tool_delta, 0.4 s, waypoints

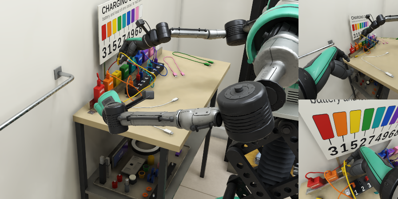R -99 596 1366, -58 77 -26, -46 -5 89, 1, tips 14 35 125, 17 57 126, 7 45 63, -10 43 56, -22 41 50. L -69 581 936, 20 78 60, 54 42 -73, 15, tips 15 -26 124, 15 -68 125, 6 -43 74, -10 -40 66, -21 -39 59. Base. Camera 744, 2 50 87, 100 -4 0

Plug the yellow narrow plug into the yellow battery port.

R496504507518502476499t503522492i503477490m500500500r500500501l501500501 L500500500500500500501t500500500i499500500m500500499r500500500l500499498 B500500500
